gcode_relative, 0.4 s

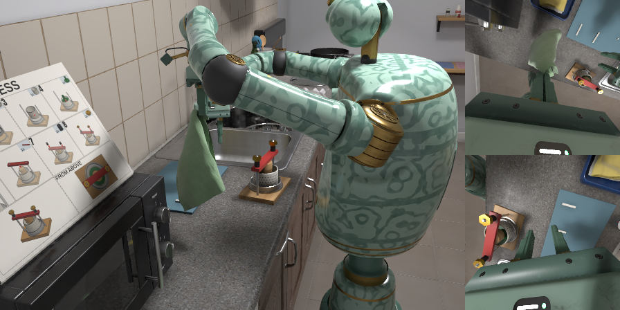R 485 -169 211, -4 18 -98, 93 36 3, 35. L 441 64 385, 1 0 -100, 1 -100 0, 2. Base. Camera 128 1126 726, 20 -90 -39, -98 -21 -4

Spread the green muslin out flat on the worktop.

T1 G91 G1 X-1.1 Y15.3 Z13.1 A6.5 B3.4 C-11.9 S31.8
T2 G91 G1 X13.4 Y4.2 Z2.5 A-0.2 B-0.2 C8.5 S0.0
